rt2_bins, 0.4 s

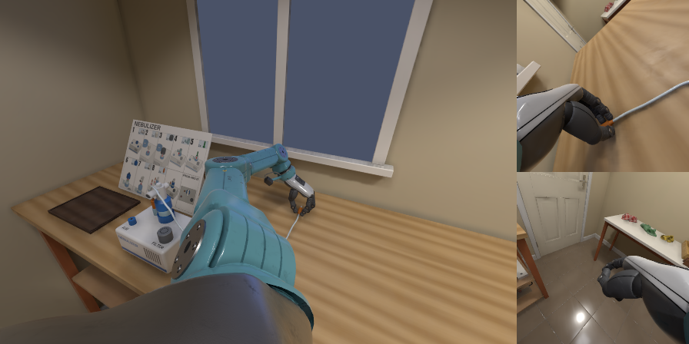R 384 -438 142, -2 37 -93, 96 -26 -12, 0, tips 33 78 94, 28 110 121, 5 40 64. L 280 714 16, -1 -1 -100, -94 35 0, 11, tips 15 -31 124, 24 -55 126, 7 -60 125. Base. Head 85 28. Camera 75 91 516, 8 88 -47, 100 -9 0

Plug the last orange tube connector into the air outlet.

0 128 128 128 128 128 128 255 128 128 128 128 128 128 128 128 128 128 128 130 128 128 128 255 129 119 126 127 130 127 127 131 127 128 128 128 128 128
